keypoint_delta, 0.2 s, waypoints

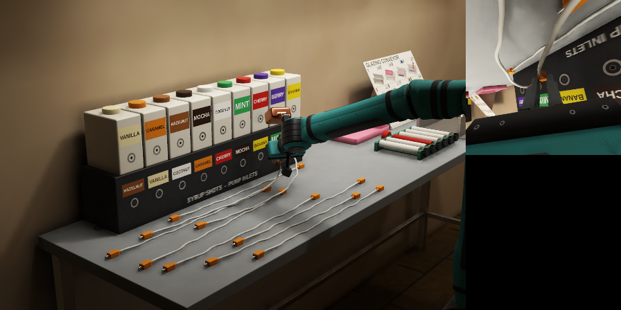R 134 621 1942, -18 58 80, -98 0 -22, 14. Camera 700, 0 30 95, 100 2 0

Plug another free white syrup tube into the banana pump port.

R527499506432497485463497480
